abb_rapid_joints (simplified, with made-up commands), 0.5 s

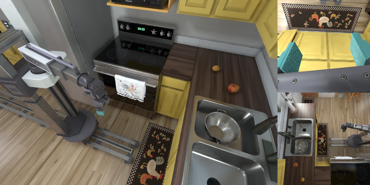R joints 24 80 100 0 -90 -24, 580 -238 357, 0 0 -100, 0 100 0, 94. Torso joints 788. Base. Camera 871 -693 1057, -9 65 -76, 99 13 -1
MoveAbsJ [24.2,80.4,100.0,-0.1,-90.0,-24.2], v10, fine, tool0;
g_MoveTo 94.0;
Set_torso [788.3];
Set_base [0.0,0.0,0.0];

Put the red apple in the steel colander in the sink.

MoveAbsJ [24.2,80.5,100.2,0.0,-90.0,-24.2], v400, fine, tool0;
Set_base [160.2,-38.2,4.2];
